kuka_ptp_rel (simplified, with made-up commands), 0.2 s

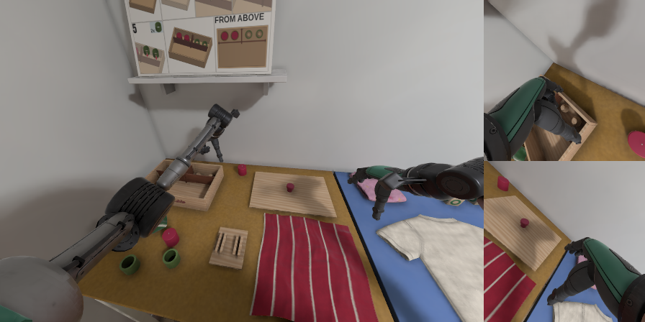R joints 35 45 -16 116 45 -78 18, 548 -224 129, 10 5 -99, 96 25 11, 96, tips 15 -12 123, 21 106 124, 4 106 125, -13 107 122, -28 104 102. L joints 72 15 -30 55 -2 -101 74, 687 304 114, 0 -2 -100, -36 -93 2, 68, tips 15 11 123, 15 -101 125, 6 -44 75, -10 -40 66, -22 -39 59. Torso joints 207. Base. Head 14 26. Camera 165 22 492, 78 22 -58, 24 -97 -4

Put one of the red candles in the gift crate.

L: PTP_REL {A1 -0.87, A2 -1.74, A3 -0.31, A4 0.96, A5 0.68, A6 3.11, A7 -1.09}
L: GRIP(53.2)
L: SET_thumb({thumb_x 0.1, thumb_y -7.2, thumb_z 0.1})
L: SET_index({index_x 0.5, index_y 7.2, index_z -0.4})
